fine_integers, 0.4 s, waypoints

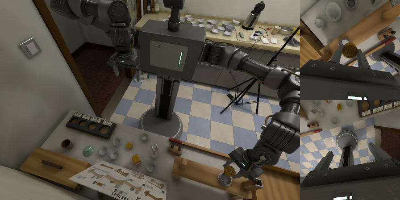R 353 -157 452, 0 0 -100, 0 -100 0, 110. L 580 433 242, 16 -15 -98, -71 -70 -1, 43. Base. Camera 832 120 924, -60 -19 -78, -32 95 1
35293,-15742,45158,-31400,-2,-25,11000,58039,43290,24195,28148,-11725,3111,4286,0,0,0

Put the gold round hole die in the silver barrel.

35340,-15750,45149,-31398,-1,-16,11000,59271,44852,18995,27890,-12527,2490,3316,-19,0,5
